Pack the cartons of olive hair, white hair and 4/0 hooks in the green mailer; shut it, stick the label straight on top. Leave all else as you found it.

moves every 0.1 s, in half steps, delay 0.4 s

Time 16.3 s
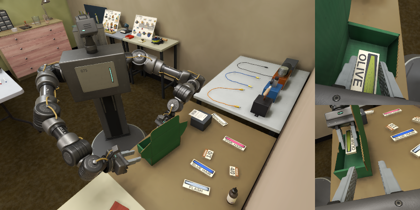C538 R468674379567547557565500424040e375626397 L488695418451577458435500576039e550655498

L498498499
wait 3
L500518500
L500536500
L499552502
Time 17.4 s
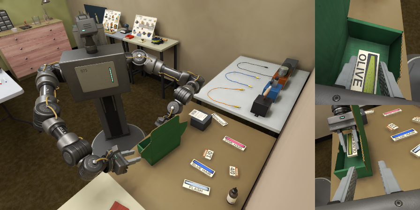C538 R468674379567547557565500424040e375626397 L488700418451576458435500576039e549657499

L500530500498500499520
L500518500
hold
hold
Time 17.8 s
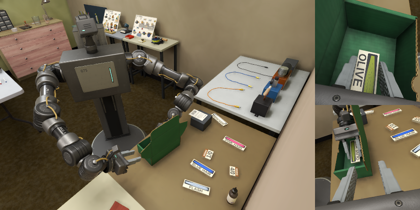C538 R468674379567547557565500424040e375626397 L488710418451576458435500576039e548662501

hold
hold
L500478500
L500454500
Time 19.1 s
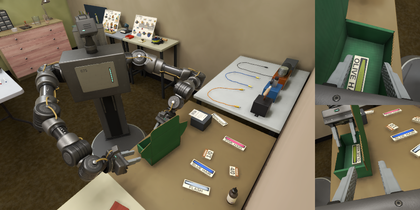C538 R468674379567547557565500424040e375626397 L489692423450574455434500575054e552654505

L565492581487480511500e488308555
L585486566489472508500e478346531
L599484549493468505500
L610482528497464501500
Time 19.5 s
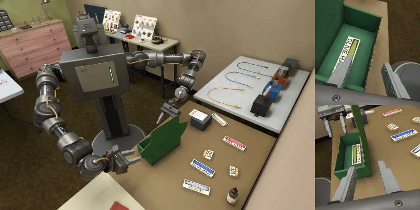C538 R468674380567547557565500424040e375626397 L497691444446563445428498569054e556634536

L612482508501462498500
L610480489505462496500
L606480476509462496500
L605480470512462495500
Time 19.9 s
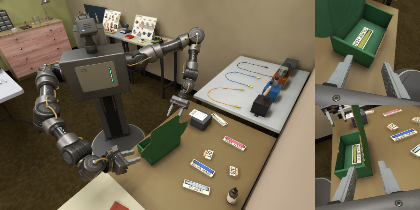C538 R468674379567547557565500424040e375626397 L512689456453557433417499556054e553601544

L604482472512464495500
L599486481514464496500
L594492490514464496500
L592496502513462498500
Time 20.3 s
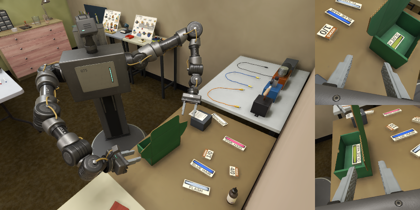C538 R468674379567547557565500424040e375626397 L535685455474560425405499532054e550593546

L590502515512462499500e498486487
L583510531510462499500
L578516545509464500500
L570526563508464502500
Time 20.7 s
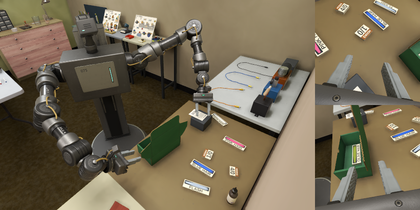C538 R468674379567547557565500424040e375626397 L556682451495568427400500506054e549590545

L565534578508464502500
L551538587506468501500
L538538584504472500500
L525530568502480501500
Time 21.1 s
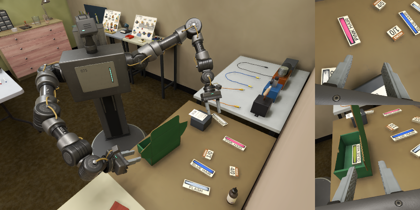C538 R468674379567547557565500424040e375626397 L576684458516574434403500476054e548587544

L516522550502486501500
L508512527
hold
hold
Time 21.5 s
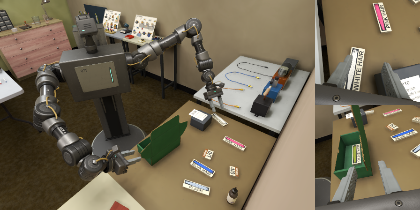C538 R468674379567547557565500424040e375626397 L586692475529576442411500455054e547587547

hold
hold
L503516495
L508532486
L511552479
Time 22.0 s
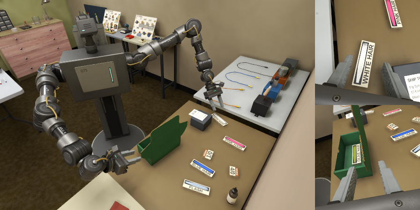C538 R468674379567547557565500424040e375626397 L588694480531577444413500451054e547588548

L514560478500500500496
L510560481
L507552488500500500496
L501542494500500500496
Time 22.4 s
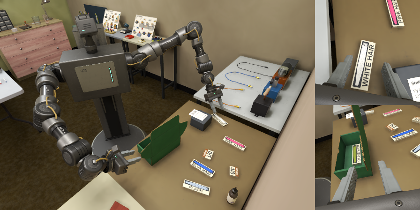C538 R468674379567547557565500424040e375626397 L589699478531577444413500451054e549591547

L499530497
L500518500499500497496
hold
L500504500499500502496
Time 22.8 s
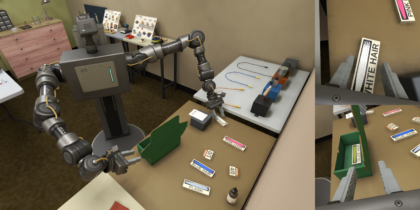C538 R468674379567547557565500424040e375626397 L591711475531577444413500451046e553604545

hold
L498504499499500502496
hold
L498504499499500502496
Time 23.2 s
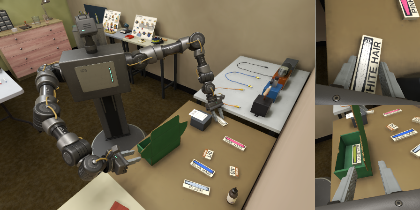C538 R468674379567547557565500424040e375626397 L591714475532576444413501451039e554608545

L498504499499500502505
L498500499
L498484499
L498462499
L495436497500504500500
L484422491501508498500
L465422481502516496500
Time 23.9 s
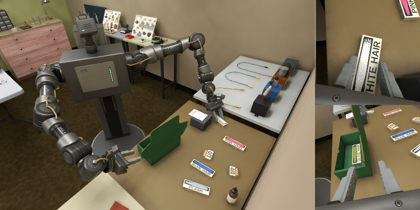C538 R468674379567547557565500424040e375626397 L591714475531577444413500451039e554608545

L445430472503524495500
L432432466501530494500
L423432465498534495500
L416436466496536495500
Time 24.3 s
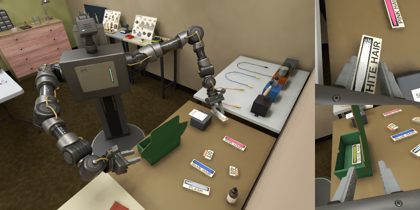C538 R468674379567547557565500424040e375626397 L589700473530577443411501455039e551598546

L407442466494538494500
L403456473490536497500
L401472481487536500500
L402490488482534504500
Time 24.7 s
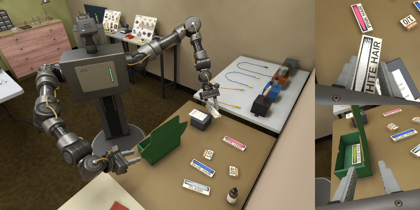C538 R468674379567547557565500424040e375626397 L574686466520576438403505475039e547586547

L403506495479532509500
L405524503479528514500
L408536507480528516500
L407538495484530516500
